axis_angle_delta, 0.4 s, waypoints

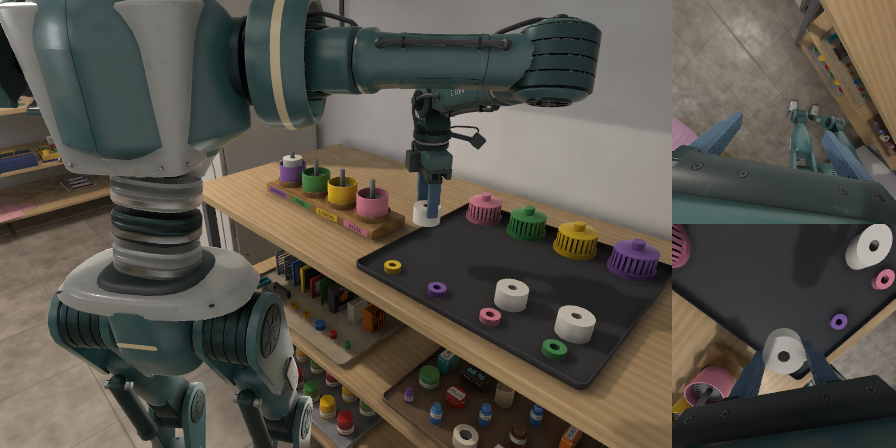R 253 -417 128, -1 -1 -100, -96 -28 1, 53. L 302 284 257, 0 0 -100, 0 -100 0, 110. Base. Camera -576 -379 502, 88 16 -45, 16 -99 -2

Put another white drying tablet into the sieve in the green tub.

right position: 10.3 10.5 3.4; rotation: 0.56 -0.83 0.01 0.7; gripper: 4.8
left position: 0.0 0.0 0.0
base: 0.0 0.0 0.0
